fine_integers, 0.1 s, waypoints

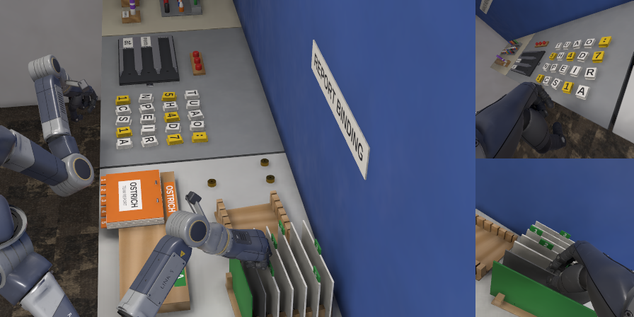R 595 -209 1013, 22 17 -96, 97 -17 19, 0, tips 15 39 126, 24 54 126, 7 53 126, -10 40 66, -21 39 59. L 400 558 998, 0 0 -100, -76 -65 0, 17, tips 17 -24 106, 17 -70 107, 6 -44 74, -10 -40 66, -22 -40 59. Base. Camera 104 -1282 2135, 32 75 -58, 92 -39 0
59501,-20866,101331,23496,20199,4327,0,1516,3870,12560,2405,5352,12638,669,5317,12608,-985,3992,6574,-2130,3912,5940,40016,55827,99751,28460,-13203,24,1717,1691,-2443,10620,1695,-6954,10745,627,-4366,7407,-1001,-4019,6577,-2173,-3957,5912,0,0,0

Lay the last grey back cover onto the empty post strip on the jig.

59496,-20821,101449,23485,20256,4244,29,1623,5339,11905,2204,4837,12247,561,4916,12218,-985,3992,6324,-2080,3912,5690,39976,55927,99803,28395,-13258,-84,1790,1655,-2470,10622,1683,-6944,10747,629,-4355,7342,-1008,-4039,6540,-2151,-3959,5916,12,8,1
